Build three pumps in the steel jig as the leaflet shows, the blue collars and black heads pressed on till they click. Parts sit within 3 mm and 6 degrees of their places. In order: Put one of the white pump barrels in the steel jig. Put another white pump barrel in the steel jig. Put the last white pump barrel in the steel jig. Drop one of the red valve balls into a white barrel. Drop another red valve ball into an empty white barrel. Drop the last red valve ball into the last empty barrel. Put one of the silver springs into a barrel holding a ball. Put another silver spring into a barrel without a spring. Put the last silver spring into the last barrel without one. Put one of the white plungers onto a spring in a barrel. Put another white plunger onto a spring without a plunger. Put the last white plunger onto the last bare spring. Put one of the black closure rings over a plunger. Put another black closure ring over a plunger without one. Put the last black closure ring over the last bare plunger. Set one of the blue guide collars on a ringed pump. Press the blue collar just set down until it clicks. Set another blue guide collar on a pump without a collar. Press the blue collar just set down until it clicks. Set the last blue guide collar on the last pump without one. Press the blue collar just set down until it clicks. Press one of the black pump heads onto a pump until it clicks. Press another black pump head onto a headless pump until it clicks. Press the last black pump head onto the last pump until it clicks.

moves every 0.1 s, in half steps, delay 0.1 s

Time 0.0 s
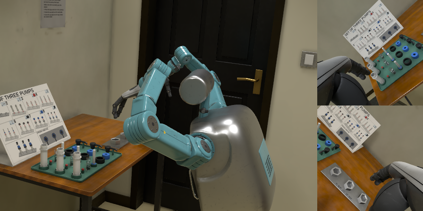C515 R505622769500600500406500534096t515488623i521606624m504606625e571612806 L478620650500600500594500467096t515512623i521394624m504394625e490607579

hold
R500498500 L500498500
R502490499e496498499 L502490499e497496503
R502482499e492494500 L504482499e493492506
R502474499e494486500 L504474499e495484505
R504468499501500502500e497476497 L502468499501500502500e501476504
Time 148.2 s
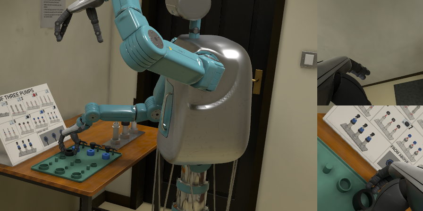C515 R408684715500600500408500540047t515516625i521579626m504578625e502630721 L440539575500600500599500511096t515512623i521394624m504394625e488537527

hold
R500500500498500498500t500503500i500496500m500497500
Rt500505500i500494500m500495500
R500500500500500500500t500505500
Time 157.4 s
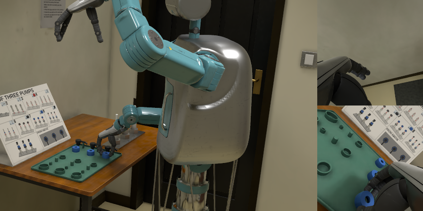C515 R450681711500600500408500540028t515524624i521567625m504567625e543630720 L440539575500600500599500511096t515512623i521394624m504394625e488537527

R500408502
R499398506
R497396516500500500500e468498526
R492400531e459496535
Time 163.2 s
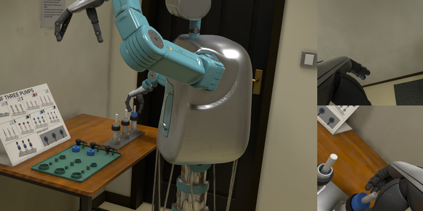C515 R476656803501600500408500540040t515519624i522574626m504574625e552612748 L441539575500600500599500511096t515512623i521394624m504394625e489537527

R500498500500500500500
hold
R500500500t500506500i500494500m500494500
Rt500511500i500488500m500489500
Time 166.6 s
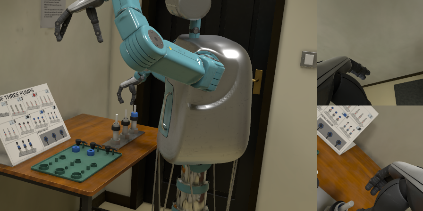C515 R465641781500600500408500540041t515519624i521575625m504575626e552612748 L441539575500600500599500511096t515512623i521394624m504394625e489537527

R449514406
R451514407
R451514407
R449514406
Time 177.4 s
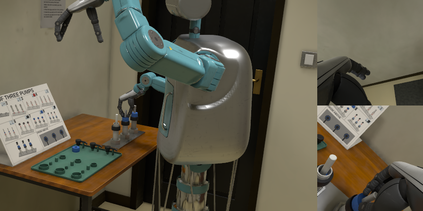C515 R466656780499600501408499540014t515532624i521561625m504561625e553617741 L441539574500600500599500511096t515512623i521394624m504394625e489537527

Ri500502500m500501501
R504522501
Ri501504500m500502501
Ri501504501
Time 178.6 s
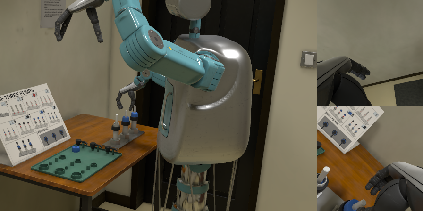C515 R466647779500600500408500540038t515522624i521576626m504575626e553614744 L441538575500600500599500511096t515512623i521394624m504394625e488537527

R430486433
R426506428t500499500
R427518427m500499500
R427524427
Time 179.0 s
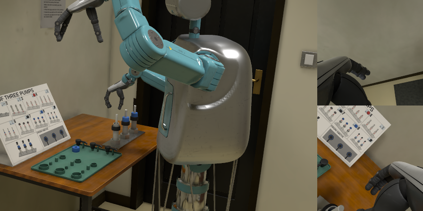C515 R450643764500600500408500540041t515519624i521575626m504575626e543617747 L440539575500600500599500511096t515512623i521394624m504394625e489537527

R427528427
R427526427
R427526427
R429530427
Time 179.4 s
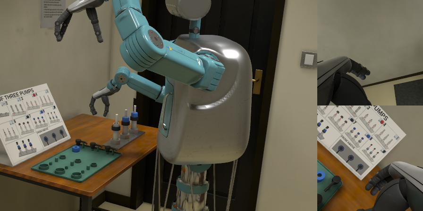C515 R436648750501600500408500540041t515519624i521575626m504575625e528622744 L440539575500600500599500511096t515512623i521394624m504394625e489537527

R430538429
R435548434
R442564442
R452576452
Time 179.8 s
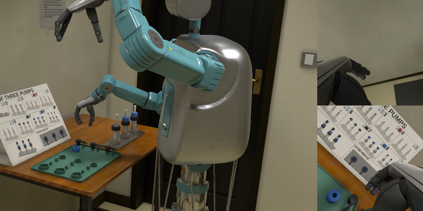C515 R420658734501600500408500540041t515519624i521575626m504574625e514626736 L440539575500600500599500511096t515512623i521394624m504394625e489537527

R468584467
R481582480
R492564490
R498544498
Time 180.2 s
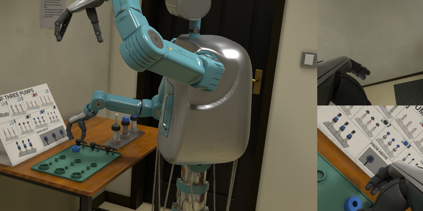C515 R414673727501600500408501540041t515519624i521575626m504574626e508629727 L440539575500600500599500511096t515512623i521394624m504394625e489537527

R500522500
R502508500
hold
hold
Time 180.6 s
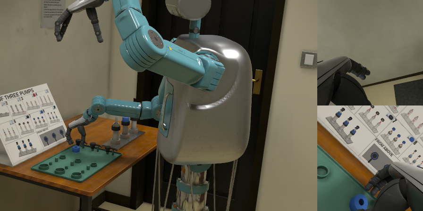C515 R413679727500600500408500539041t515519624i521575626m504574626e508630726 L440539575500600500599500511096t515512623i521394624m504394625e489537527

R500502502
R500510502
R500520500
R500524498
R500522500
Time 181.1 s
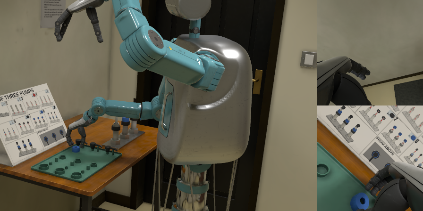C515 R413681727500600500408500540041t515519624i521575626m504574626e509630725 L440539575500600500599500511096t515512623i521394624m504394625e489537527

R500514500
hold
hold
Rt500502500i500497500m500497500
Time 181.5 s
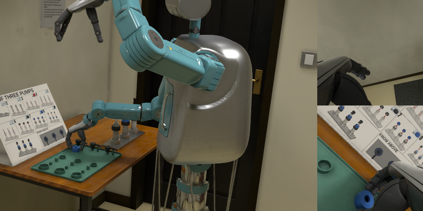C515 R413684727500600500408500540041t515519624i521575626m504574626e508630725 L440539575500600500599500511096t515512623i521394624m504394625e489537527

Rt500505500i500494500m500495500
Rm500495500
Rt500504500i500494500m500495500
Rt500504500i500494500m500495500
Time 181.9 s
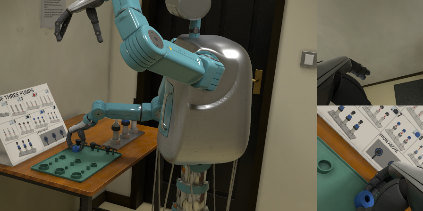C515 R413684727500600500408500540032t515522624i521570626m504570626e508630725 L440539575500600500599500511096t515512623i521394624m504394625e489537527

Rt500499500i500499500m500494500
Rt500501500i500497499m500499499
Rt501507499i500495499m500499499
Rt501513498i500492498m500499499
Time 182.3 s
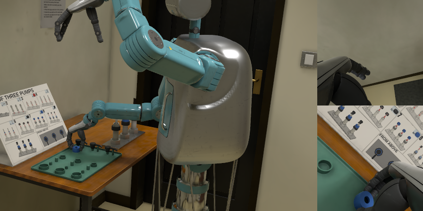C515 R413684727500600500408500540031t515521624i521567626m504566626e508630725 L440539575500600500599500511096t515512623i521394624m504394625e489537527

Rt501513497m500497499
R500498500t501513497i499491498m500496499
R502484500
R506466503m500495499
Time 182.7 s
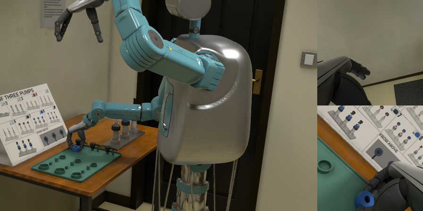C515 R414683727500600500408500540028t515524624i522567626m504567625e509630725 L440539575500600500599500511096t515512623i521394624m504394625e489537527

R516444513
R530430522
R548430534498500500500t501514497i499490497
R561434543
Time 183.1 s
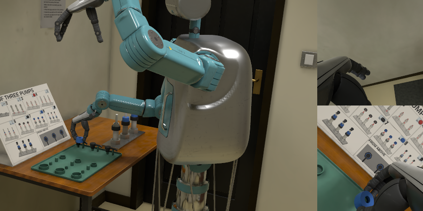C515 R418671730500600500408500540028t515523624i521566626m504566626e512629729 L440539575500600500599500511096t515512623i521394624m504394625e489537527

R566438548
R568440550
R570442550
R572442551
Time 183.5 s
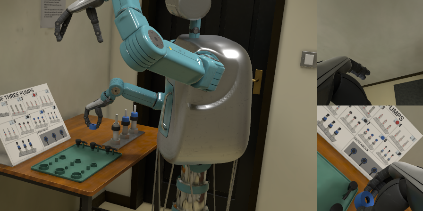C515 R432658740499600499408500540028t515523624i521566626m504566626e524626738 L440539575500600500599500511096t515512623i521394624m504394625e489537527

R572442551
R570444548
R568452548
R563464545
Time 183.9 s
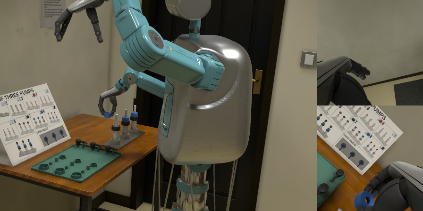C515 R446647750499600499408500540028t515523624i521566626m504566626e538619745 L441539575500600500599500511096t515512623i521394624m504394625e489537527

R546484534
R528500522
R512508511
hold
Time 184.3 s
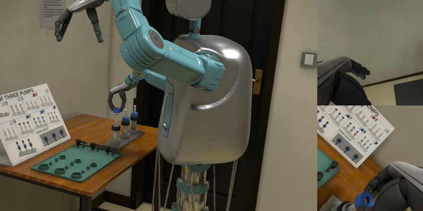C515 R456642757500600499408500540028t515523624i521566626m504566626e548616745 L441539575500600500599500511096t515512623i521394624m504394625e489537527

R500502500
hold
hold
R498514500504500499500
R496526499507500497500
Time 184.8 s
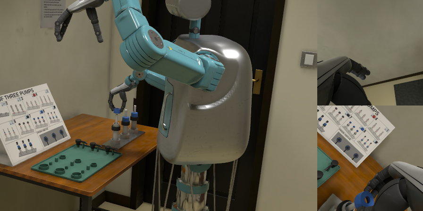C515 R456643757500600500408500540028t515523624i521566626m504566626e548616745 L440539575500600500599500511096t515512623i521394624m504394625e489537527

R498530500505500497500
R498528498
R498532500
R500536500
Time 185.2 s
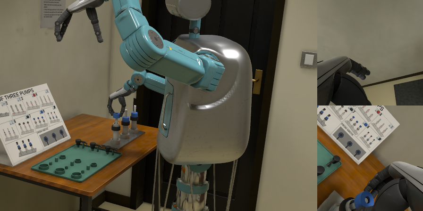C515 R456650757502600503408501540028t515523624i521566626m504566626e548617744 L440539575500600500599500511096t515512623i521394624m504394625e489537527

R500534500
R500530500
R500526500
R500522498
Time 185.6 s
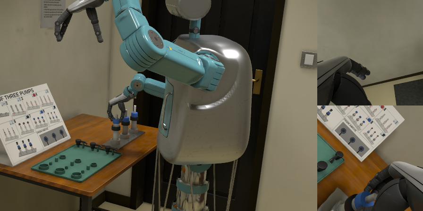C515 R456657757502600503408501540028t515523624i521566626m504566626e549618741 L440539575500600500599500511096t515512623i521394624m504394625e489537527

R500514500
hold
R500500500
hold
Rt500511498i500493499m500497499
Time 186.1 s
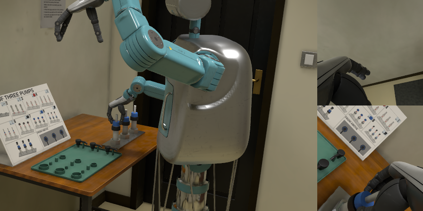C515 R456659757502600502408501540028t515523624i521566626m504566626e549619740 L440539575500600500599500511096t515512623i521394624m504394625e489537527

Rt500504500i500498500m500499500
Rt500499500i500501500m500501500
Rt500499500m500501500
Rt500498500i500502500m500502500
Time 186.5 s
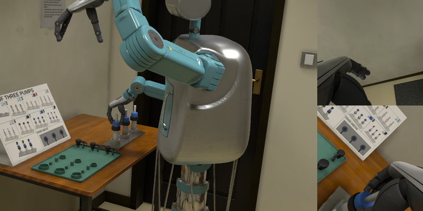C515 R456659757502600503408501540031t514522625i521568626m504567626e549619740 L440539575500600500599500511096t515512623i521394624m504394625e489537527

Rt500498500i500502500m500503500
Rt501495500i500507500m500507500
Rt501497500
Rt501500500
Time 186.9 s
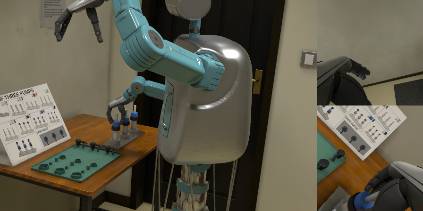C515 R456659757502600503408501540036t514519625i521571626m504571626e549619740 L440539575500600500599500511096t515512623i521394624m504394625e489537527

Ri500501500
hold
R500492500
R502484500498500502500
R502482500495500503500
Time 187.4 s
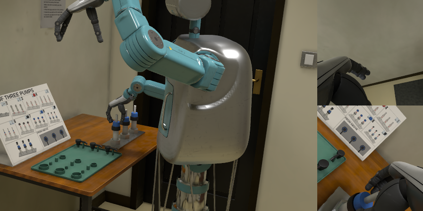C515 R456658757502600503408501540041t515519625i521575626m504575626e549619740 L440539575500600500599500511096t515512623i521394624m504394625e489537527

R502484498e506492509
hold
hold
R500500500
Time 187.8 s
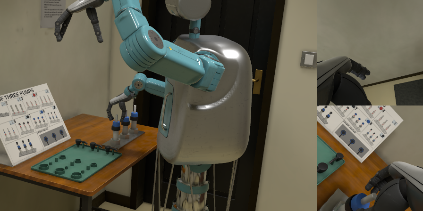C515 R456655757500600501408500540040t515519625i521575626m504575626e550617742 L440539575500600500599500511096t515512623i521394624m504394625e488537527

Rt500506500i500492500m500493500
Rt500512500i500488500m500488500
Rt500504499i500496499m500498499
Rt500509498i500494498m501497498
Rt500503500i500497500m500496500
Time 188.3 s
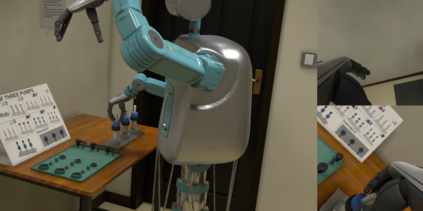C515 R456655757500600500408500540024t515527624i521566626m504566626e550617742 L440539575500600500599500511096t515512623i521394624m504394625e488537527

Rt500502500m500496500
Rt500501501m500496501
Rt500504499i500497499m500499499
R500504500t500500501i500499500m500499500
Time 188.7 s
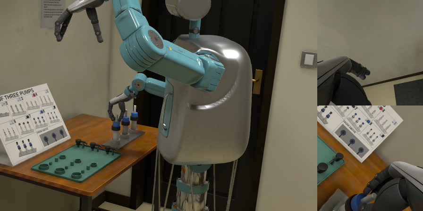C515 R456655757500600500408500540018t515530624i521563626m504564625e550617742 L440539575500600500599500511096t515512623i521394624m504394625e488537527

R500512500t499500500
R500516500i500501500
R502520500
R504524501
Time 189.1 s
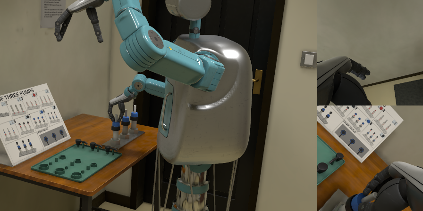C515 R456656757499600501408499539016t515531624i521561625m504562625e550618741 L441539574500600500599500511096t515512623i521394624m504394625e488537527

hold
Ri500502501
Rt500504499i500500501
Rt501508498i500497499m500499500
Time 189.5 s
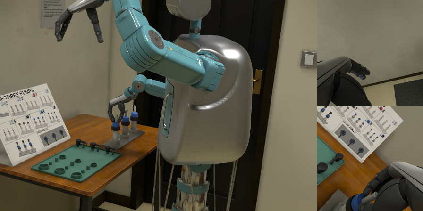C515 R456657757499600501408498539016t515530624i521561625m504562625e550618741 L441539574500600500599500511096t515512623i521394624m504394625e489537527

Rt501513497i500494498m500497499
R504510501t501510497i500496498m500498499
R504492499t501502499i500502500m500503500
R501468496t500492501i500508501m500508501
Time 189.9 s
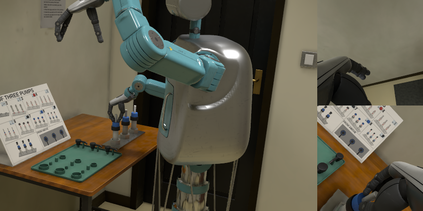C515 R456656757499600501408499540010t515534623i521559624m504560624e550618741 L441539574500600500599500511096t515512623i521394624m504394625e489537527

R498442487t500491502i500507502m500506502
R495458473500494500500t500490501i500507501m500506501
R494498460500484500500t500492500i500506500m500506500
R492524460498476500500i500505500
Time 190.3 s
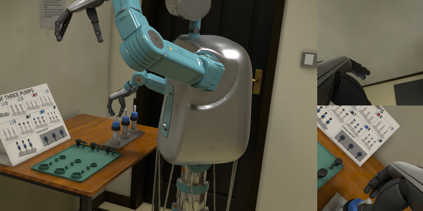C515 R456648754500600501408500538025t515527624i521567626m504567626e549617743 L441538575500600500599500511096t515512623i521394624m504394625e488537527

R494526466500468500500t500497500
R496524471500464500500
R496524469500464500500
R495530464498464500500
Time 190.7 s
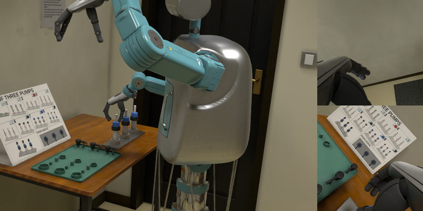C515 R455653747500600501402500520035t515522624i521571625m504572625e550615745 L440539575500600500599500511096t515512623i521394624m504394625e488537527

R493532462500464500500
R492534460500464500500
R490538455500464500500
R491540453498464502500
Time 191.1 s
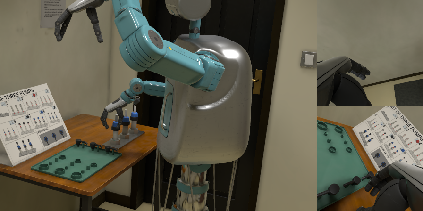C515 R453660738500600501400501490035t515522624i521572626m504572625e548612749 L441539575500600500599500511096t515512623i521394624m504394625e488537527

R492538456498464502500
R493534462500466500500
R494528470500468500500
R496526477498478500500
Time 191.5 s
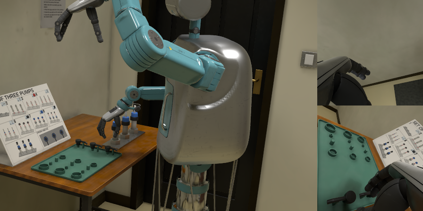C515 R452667730500600500405500467035t515522624i521572626m504572625e543611752 L440539575500600500599500511096t515512623i521394624m504394625e488537527

R497528483
R498522487500498500500
R499512494
hold
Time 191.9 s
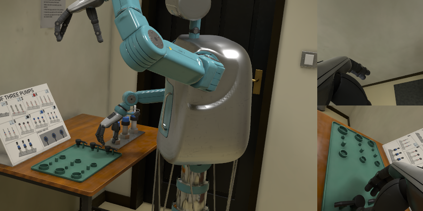C515 R451674725500600500411500455035t515522624i521572626m504572625e540612753 L440539575500600500599500511096t515512623i521394624m504394625e488537527

hold
R500502500
R502510500
R502520500
